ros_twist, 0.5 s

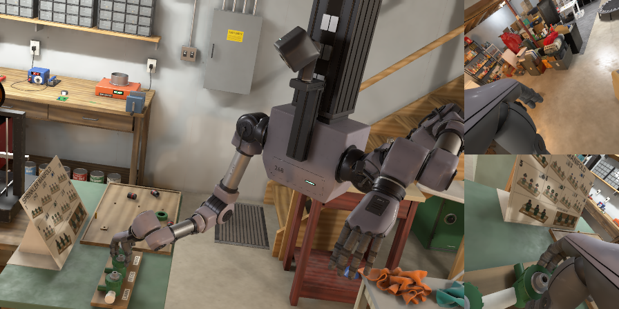R 399 -444 86, 0 0 -100, -11 -99 0, 50, tips 14 13 124, 23 79 125, 5 78 125, -12 43 56, -28 41 51. L 592 425 634, 0 0 -100, -100 0 0, 96, tips 15 12 123, 26 -105 124, 5 -106 125, -16 -106 122, -40 -102 103. Base. Camera 1479 728 1148, -76 -54 -36, -62 77 16

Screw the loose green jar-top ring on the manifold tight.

right_twist: {linear: {x: -0.001, y: -0.003, z: -0.001}, angular: {x: -0.02, y: 0.01, z: -1.13}}
right_gripper: {position: 0.053}
right_thumb: {thumb_x: -0.010, thumb_y: -0.057, thumb_z: 0.010}
right_index: {index_x: 0.002, index_y: 0.034, index_z: 0.004}
right_middle: {middle_x: 0.000, middle_y: 0.029, middle_z: 0.007}
right_ring: {ring_x: 0.000, ring_y: 0.000, ring_z: 0.000}
right_little: {little_x: 0.000, little_y: 0.000, little_z: 0.000}
left_twist: {linear: {x: 0.000, y: 0.000, z: 0.000}, angular: {x: 0.00, y: 0.00, z: 0.00}}
left_gripper: {position: 0.096}
left_thumb: {thumb_x: 0.000, thumb_y: 0.000, thumb_z: 0.000}
left_index: {index_x: 0.000, index_y: 0.000, index_z: 0.000}
left_middle: {middle_x: 0.000, middle_y: 0.000, middle_z: 0.000}
left_ring: {ring_x: 0.000, ring_y: 0.000, ring_z: 0.000}
left_little: {little_x: 0.000, little_y: 0.000, little_z: 0.000}
cmd_vel: {linear: {x: 0.000, y: 0.000}, angular: {z: 0.000}}
